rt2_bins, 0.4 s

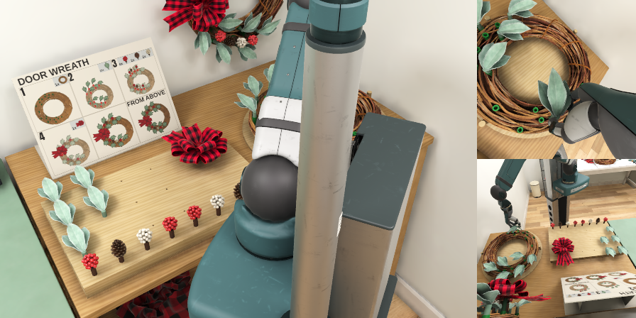R 167 -558 151, 33 50 -80, -44 -67 -60, 0, tips 18 51 118, 17 71 108, 6 44 74. Base. Camera -165 583 940, 34 -69 -64, -91 -42 -3

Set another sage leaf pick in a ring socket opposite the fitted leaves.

0 79 87 113 128 129 112 255 128 128 128 128 128 128 128 128 128 128 128 128
